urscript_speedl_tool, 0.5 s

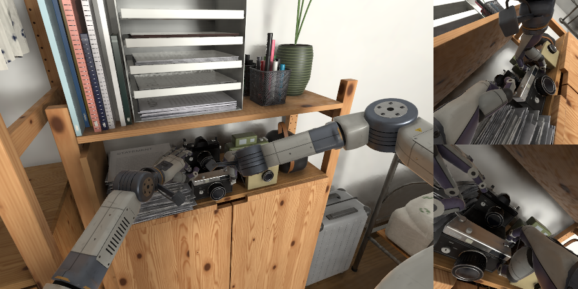R 43 462 685, -6 95 31, -18 -31 93, 37, tips 15 23 124, 24 73 125, 7 77 125, -11 42 56, -22 42 51. L -116 436 628, 8 83 56, -42 53 -73, 16, tips 60 -84 79, 23 -90 128, 4 -139 114, -17 -141 102, -40 -125 82. Base. Camera 520, 0 45 89, 100 0 0

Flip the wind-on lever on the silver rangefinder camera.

speedl(in_tool([-0.002, 0.003, -0.005, -0.01, 0.00, 0.00]), a=5) # right
rq_move(196) # right
set_thumb([0.000, 0.000, 0.000]) # right
set_index([0.000, 0.000, 0.000]) # right
set_middle([0.000, 0.000, 0.000]) # right
set_ring([0.000, 0.000, 0.000]) # right
set_little([0.000, 0.000, 0.000]) # right
speedl(in_tool([0.000, 0.001, 0.000, 0.00, 0.00, 0.00]), a=5) # left
rq_move(209) # left
set_thumb([0.000, 0.000, 0.000]) # left
set_index([0.000, -0.007, -0.001]) # left
set_middle([0.000, 0.000, 0.000]) # left
set_ring([0.000, 0.000, 0.000]) # left
set_little([0.000, 0.000, 0.000]) # left
set_base([0.000, 0.000, 0.000])
